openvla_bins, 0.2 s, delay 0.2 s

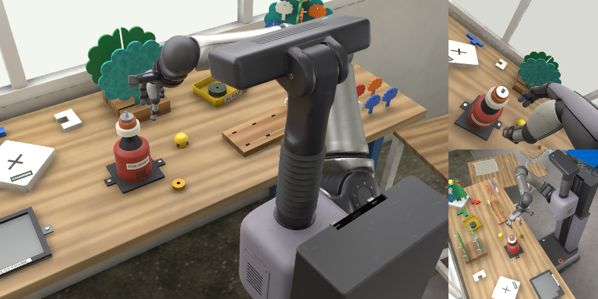R -161 -90 1091, -19 79 58, -37 -60 71, 46, tips 12 10 105, 20 68 106, 5 69 105, -8 34 55. Base. Camera 853, 0 -76 -65

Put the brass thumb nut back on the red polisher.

137 156 147 132 136 123 146 128 128 128 128 128 128 128 128 128 128 128 128 128 128 128
